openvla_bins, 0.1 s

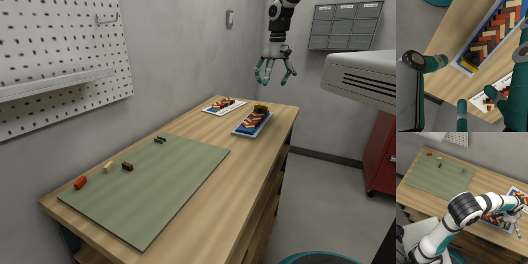R 308 -214 883, 3 89 45, -66 -32 68, 78, tips 0 -47 147, 113 -37 129, 28 38 147, -27 38 147, -113 -37 129. Base. Camera 1207, -3 -89 -45

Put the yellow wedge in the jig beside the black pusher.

done
